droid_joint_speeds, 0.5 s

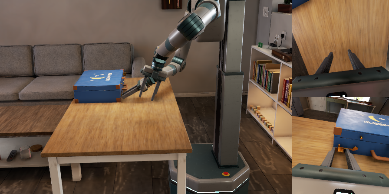R joints 14 7 -62 93 -40 -68 72, 580 33 36, 87 0 -50, 0 -100 0, 42. L joints 80 71 -123 135 33 -60 -6, 433 365 136, 34 0 -94, -94 0 -34, 60. Torso joints 815. Base. Camera 441 2065 701, 0 -95 -32, -100 1 -2

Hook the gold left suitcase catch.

[0.00, 0.00, 0.00, 0.00, 0.00, 0.00, 0.00, 0.75, 0.00, 0.00, 0.00, 0.00, 0.00, 0.00, 0.00, 0.53, 0.000, 0.000, 0.000, 0.000]
